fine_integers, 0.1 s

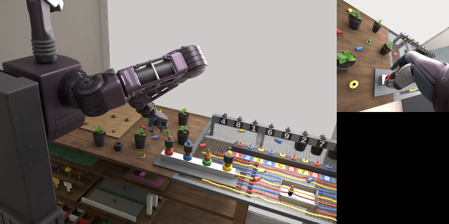R 411 -157 140, 0 0 -100, 93 -38 0, 18, tips 13 18 104, 13 61 106, 5 36 62, -9 34 55, -18 33 50. Base. Camera -481 -747 773, 76 46 -45, 54 -84 5
41079,-15730,13953,-26073,-17488,-2,1800,1253,1817,10425,1293,6114,10557,530,3639,6242,-863,3360,5537,-1765,3284,4958,0,0,0

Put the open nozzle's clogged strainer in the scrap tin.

42278,-21054,16102,-26087,-17495,31,1903,1262,1704,10421,1293,6099,10573,528,3651,6303,-820,3367,5626,-1726,3281,4953,-11,-3,-4
